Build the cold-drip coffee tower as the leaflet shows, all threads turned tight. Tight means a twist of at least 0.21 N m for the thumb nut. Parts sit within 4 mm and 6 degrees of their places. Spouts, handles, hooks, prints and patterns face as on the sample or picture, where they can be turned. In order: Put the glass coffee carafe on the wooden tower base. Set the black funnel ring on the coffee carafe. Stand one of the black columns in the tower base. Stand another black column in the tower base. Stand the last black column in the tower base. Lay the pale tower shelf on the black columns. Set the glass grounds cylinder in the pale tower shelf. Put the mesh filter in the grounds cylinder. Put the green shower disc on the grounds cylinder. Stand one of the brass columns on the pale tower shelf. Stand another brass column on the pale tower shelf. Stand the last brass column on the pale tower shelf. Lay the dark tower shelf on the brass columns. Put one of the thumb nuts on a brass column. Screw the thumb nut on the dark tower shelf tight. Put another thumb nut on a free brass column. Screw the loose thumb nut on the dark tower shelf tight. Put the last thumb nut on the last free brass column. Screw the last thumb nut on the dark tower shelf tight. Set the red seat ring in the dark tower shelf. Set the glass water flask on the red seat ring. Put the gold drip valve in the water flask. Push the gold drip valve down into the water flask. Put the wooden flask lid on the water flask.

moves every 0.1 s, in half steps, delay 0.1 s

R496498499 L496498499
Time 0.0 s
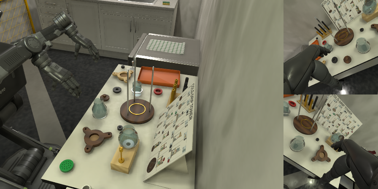C537 R425636428500600500599500484096t515488623i521606624m504606625r487607622l472604602e379593355 L431636501500600500401500515096t515512623i521394624m504394625r487393622l472396602e387616577

hold
Li501500500r500511501l500502501
Li502500500m501500500r500542494l502524507
Li502500500m502500500r502563467l506554496
Lr503551448l507561468
Lr502523457l505538455
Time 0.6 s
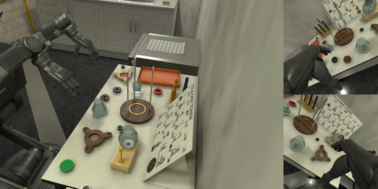C537 R425636428500600500599500484096t515488623i521606624m504606625r487607622l472604602e379593355 L431636501500600500401500515096t515512623i523395624m506394625r489457591l477451597e387616577

Ll501511465
Ll500500486
R499498497 Li501502501r500499495l500499494
R494498487500498500500 L502504488t500494501i500509501m500506500
R488500470500496500500 L509514476t500489501i500514501m500512500
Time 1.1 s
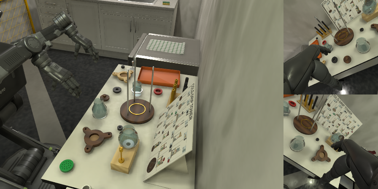C537 R425636427500600500599500485096t515488623i521606624m504606625r487607622l472604602e378594355 L431636501500600500401500515096t515511623i524398625m506395625r490460567l478461561e387616576

R480500444500492500500 L520530452t500489501m500512500
R473500418500488500500 L530546430t500494500i500503500m500505500
R466502400500486500500 L537556418
R462502394500486500500 L538560414501502498500t500490501i500505500m500505500r500500499l501500498
R462502394500484500500 L540560415t500498500i500501500m500503500r501500500l501500499
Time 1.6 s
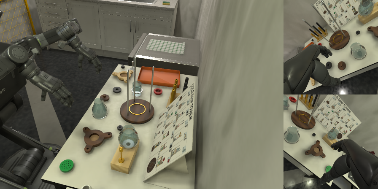C537 R419637406500600500600500495096t515488623i521606624m504606625r487607622l472604602e362602336 L439649484500600500401500516076t515498624i523408626m506406625r490460566l478461560e401618564

R463502397500484500500e395550431 L539560416t500492500i500502500m500504500r500500499e554514428
R465502400500486500500e395548444 L539558418t500503500i500498500m501500500r500500501e549512424
R464500401500486500500 L539558418500498500500
R469500416500488500500 L531548433t500504500m500499500
R480500439500490500500 L522538453
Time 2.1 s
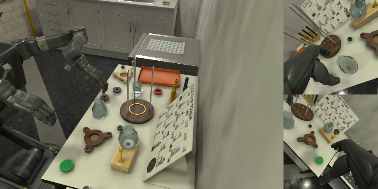C537 R410637380500600501600500508096t515488623i521606624m504606625r487607622l472604602e337616322 L450664462499600501401499515074t515498625i523409626m507409625r490460566l479461559e414622545

R486498467 L513524477
R493496491
L499498502
hold
L497498501
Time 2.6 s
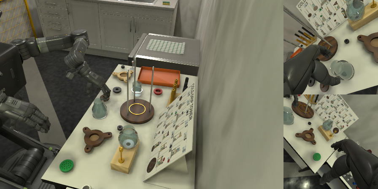C537 R409637376500600500599500511096t515488623i521606624m504606625r487607622l472604602e332618321 L452667459500600501401500515074t515498625i523409626m506409625r490460567l479461559e415624542

hold
hold
R497496503 L497496503
R496496505 L496496505
hold
hold
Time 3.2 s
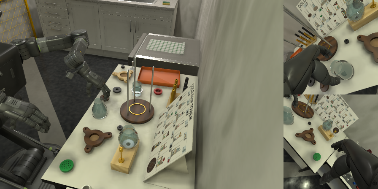C537 R408637376500600500599500511096t515488623i521606624m504606625r487607622l472604602e332618321 L451667459500600501401500515074t515498625i523409626m506409625r490460567l479461559e415624542

hold
L499508502
L501520503
L499532504498500499500
L499536504
L497532503
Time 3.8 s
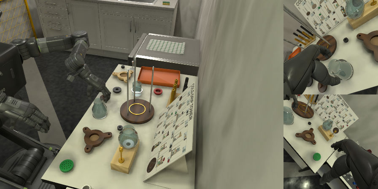C537 R408637376500600500599500511096t515488623i521606624m504606625r487607622l472604602e332618321 L452673460500600500401500515074t515498625i523409626m506409625r490460567l479461559e415627543

L499522502
L497510501
hold
hold
hold
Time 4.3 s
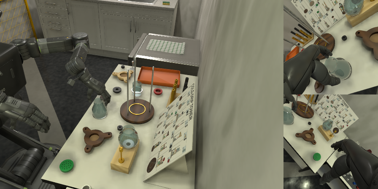C537 R408637376500600500599500511096t515488623i521606624m504606625r487607622l472604602e332618321 L451677459500600500401500515074t515498625i523409626m506409625r490460567l479461559e415629543

Lt501493500i498505500m498506500
L499498502t502486500i498507500m497505500
Lt502486501i501503501m497503502
Lt502488500i502507500m499507499
Lt501492500i502507500m500507499
Lt501494500m500507499
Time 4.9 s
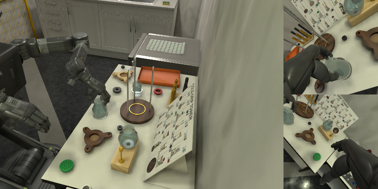C537 R408637376500600500599500511096t515488623i521606624m504606625r487607622l472604602e332618321 L452677459500600500401500515049t517482625i524418626m503418625r490460567l479461559e415629543

Lt500495500i500507500m500506499
Lm500506499
Lt499496500
Lt499497499
Lt499497499
Lt499497499
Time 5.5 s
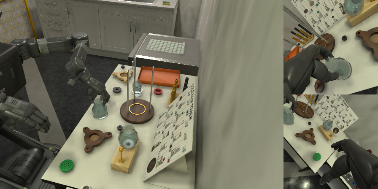C537 R408637376500600500599500511096t515488623i521606624m504606625r487607622l472604602e332618321 L452677459500600500401500515047t517484625i524422626m503422625r490460567l479461559e415629543

hold
Lt500490499i497505500m501503501
Lt500488499i498503500
Lt500486499
hold
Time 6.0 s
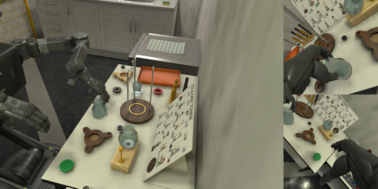C537 R408637376500600500599500511096t515488623i521606624m504606625r487607622l472604602e332618321 L451677459500600500401500515047t516482625i523421627m503421626r490460567l479461559e415629543

Lt500486498
Lt499487498m500505499
Li499505500
hold
hold
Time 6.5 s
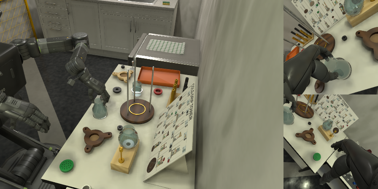C537 R408637376500600500599500511096t515488623i521606624m504606625r487607622l472604602e332618321 L451677459500600500401500515046t515481625i523420627m503420626r490460567l479461559e415629543

hold
L502484505500498500500
L509466510500494500500e500476496
L529448519503486499500
L548442531503480499500
L566454535503486499500
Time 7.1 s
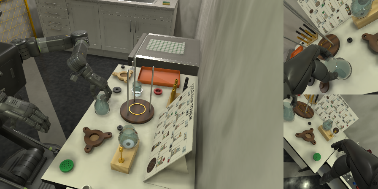C537 R408637376500600500599500511096t515488623i521606624m504606625r487607622l472604602e332618321 L457668463500600501400500506046t515481625i523420627m503420626r490460567l479461559e415624542

L577472533
L588488522503498499500
L598496511503496499500e512498466
L600502501501498498500e514498456
R497496501 L601504497499500497500
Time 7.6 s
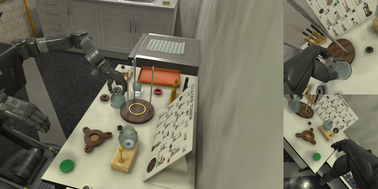C537 R408638376500600500599500511096t515488623i521606624m504606625r487607622l472604602e332618321 L481665468500600503400500503046t515481625i523420627m503420626r490460567l479461559e417623536

L598508496496502499500
L589512496494500498500
L571510498
L548508498
L522504499
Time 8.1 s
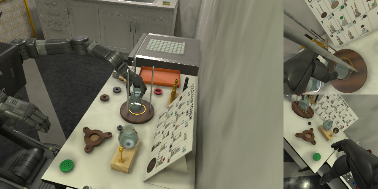C537 R409637376500600500599500511096t515488623i521606624m504606625r487607622l472604602e332618321 L502668467500600500400500503046t515481625i523420627m503420626r490460567l479461559e420626523

hold
L499496502
hold
hold
hold
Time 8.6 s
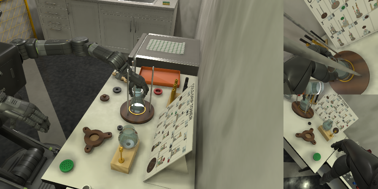C537 R408637376500600500599500511096t515488623i521606624m504606625r487607622l472604602e332618321 L503669467501600500400501503046t515481625i523420627m503420626r490460567l479461559e420627522

hold
L497496501
hold
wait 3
L497498501499500497500
L497502501
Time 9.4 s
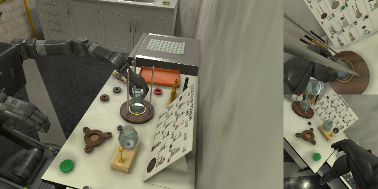C537 R408637376500600500599500511096t515488623i521606624m504606625r487607622l472604602e332618321 L503668466501600500400501503046t515481625i523420627m503420626r490460567l479461559e420627522

L499506504
L499506504
L497506501
L497508501
hold
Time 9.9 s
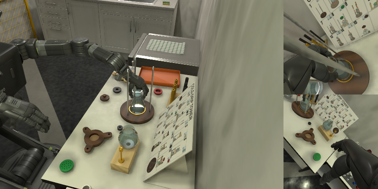C537 R408637376500600500599500511096t515488623i521606624m504606625r487607622l472604602e332618321 L503671466502600500400502503046t515481625i522420627m503420626r490460567l479461559e420628522

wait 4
L497500503
hold
L499496502
L499496504
hold
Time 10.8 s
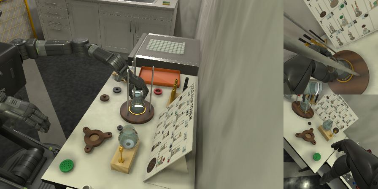C537 R408637376500600500599500511096t515488623i521606624m504606625r487607622l472604602e332618321 L503671466502600500400502503046t515481625i523420627m503420626r490460567l479461559e420628522

hold
hold
hold
Lt499499500i500501500m500501500
Lt497512500i500493500m500494501
Lt497512499m500493501
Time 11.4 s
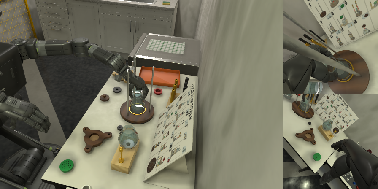C537 R408637376500600500599500511096t515488623i521606624m504606625r487607622l472604602e332618321 L503671466502600500400502503050t514484626i523418627m503418627r490460567l479461559e420628523

Lt498512499i500493500
L497500501t499506499i499496499m501496499
Lt500500499i499497499
Lt500497500i499497499m501497499
Lt500496500i499499499m500499499
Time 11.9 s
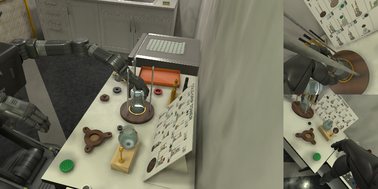C537 R408637376500600500599500511096t515488623i521606624m504606625r487607622l472604602e332618321 L503671466502600500400502503067t512492624i522410626m504411626r490460567l479461559e420628523

hold
Lm500500499
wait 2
L499480504t503507500i503498500m503498500
L497464503
L487458501i502499500
L471466498502502501500
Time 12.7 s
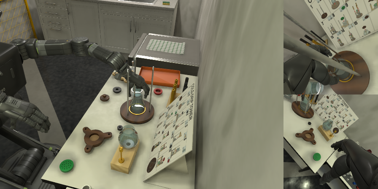C537 R408637376500600500599500511096t515488623i521606624m504606625r487607622l472604602e332618321 L503667466502600500400502503073t515496624i523409625m506409625r490460567l479461559e420626523

L443472498504504501500
L417480499506506500500
L399484503506506500500e484486560
L390486510506506500500e482484560
L389488523506504502500e479484563
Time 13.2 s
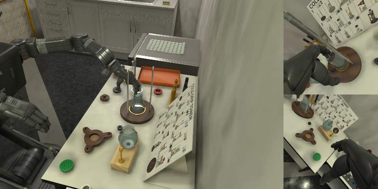C537 R408637376500600500599500511096t515488623i521606624m504606625r487607622l472604602e332617321 L484661466502600504400502507074t515497624i524409625m507409625r490460567l479461559e417622536

L396492538506500502500
L413494562503494503500
L431496583501492503500
L449504598501490503500
L468516603501492503500
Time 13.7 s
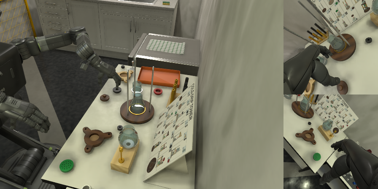C537 R408637376500600500599500511096t515488623i521606624m504606625r487607622l472604602e332618321 L462660480502600507400502504074t515497624i524409625m507409625r490460567l479461559e408622555

L492536597499496502500
L510554589497498501500e450524565
L524568579495500502500
L535572573493502502500
L539574568494502500500
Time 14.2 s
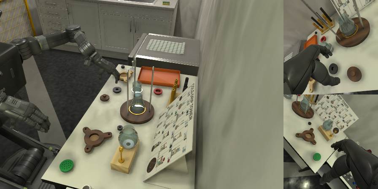C537 R408637376500600500599500511096t515488623i521606624m504606625r487607622l472604602e332618321 L463673503500600505400500501074t515497624i524409625m507409625r490460567l479461559e396629571

L537570563494502500500
L528556546494500500500
L519540530
L508520514498500499500
hold
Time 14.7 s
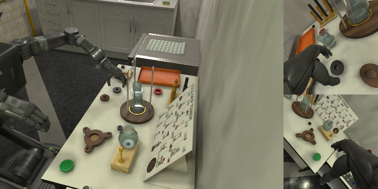C537 R408637376500600500599500511096t515488623i521606624m504606625r487607622l472604602e332618321 L470688516500600500400500502074t515497624i524409625m507409625r490460567l479461559e392635574

hold
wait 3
L499496497
hold
hold
hold
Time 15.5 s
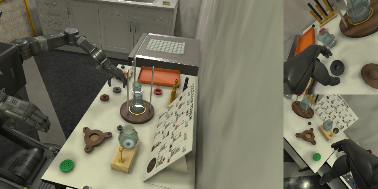C537 R408637376500600500599500511096t515488623i521606624m504606625r487607622l472604602e332618321 L470688515500600500400500502074t515497624i524409625m507409625r490460567l479461559e392635574

L498514499
L498532499
L498538499
L500530500e501504498
L499518502
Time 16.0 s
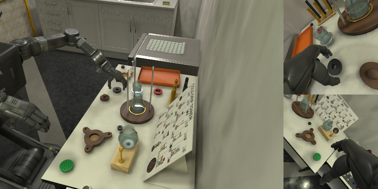C537 R408637376500600500599500511096t515488623i521606624m504606625r487607622l472604602e332618321 L470694515500600500400500502074t515497624i524409625m507409625r490460567l479461559e392637574

hold
hold
L498496499
hold
Lt501491501i498504500m498504500
Li499503501m498502501
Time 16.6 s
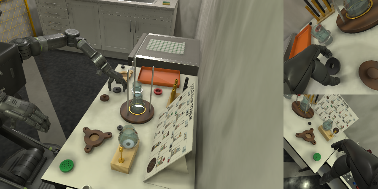C537 R408637376500600500599500511096t515488623i521606624m504606625r487607622l472604602e332618321 L470696515500600500400500502072t515496625i523410625m506410625r490460567l479461559e392637574

Lt501491501i501505501m498504500
Lt501494500i501505500m498504500
Li501505500m498504500
Li501505500m499504500
Lt501497500i500505500m500504500
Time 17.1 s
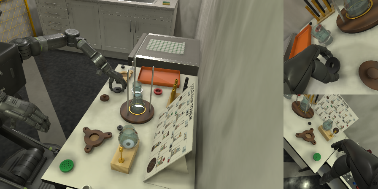C537 R408637376500600500599500511096t515488623i521606624m504606625r487607622l472604602e332618321 L470696515500600500400500502055t517486625i524417626m503416626r490460567l479461559e392637574

Li500504500m500504500
Li499504500m500504500
Lt500499499i500504499m500504499
Lm500504499
Lt499499499i500503500m500504499
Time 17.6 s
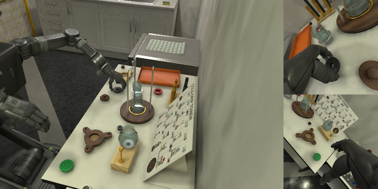C537 R408637376500600500599500511096t515488623i521606624m504606625r487607622l472604602e332618321 L470696515500600500400500502050t517486625i524421625m503422625r490460567l479461559e392637574

Lt499496499m500504499
Lt500493500i498503500m501502501
Lt500492500i499502501
Li500504500
Li500505499m500503499
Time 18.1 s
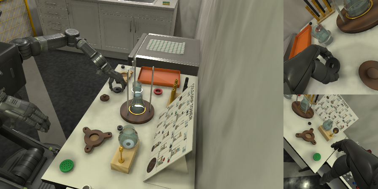C537 R408637376500600500599500511096t515488623i521606624m504606625r487607622l472604602e332618321 L470696515500600500400500502049t516485625i523421627m504422626r490460567l479461559e392637574

Lm500504499
hold
hold
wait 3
L498480495
L497460486
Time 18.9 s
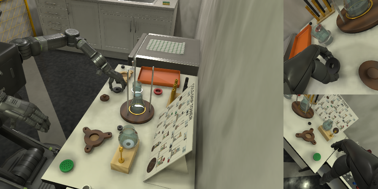C537 R408637376500600500599500511096t515488623i521606624m504606625r487607622l472604602e332618321 L470696515500600500400500502048t516485625i524422626m503423626r490460567l479461559e392636574

L495438466
L492424446
L493412433
L494412430500498500500e541466460
L497414427498496499500e543464452
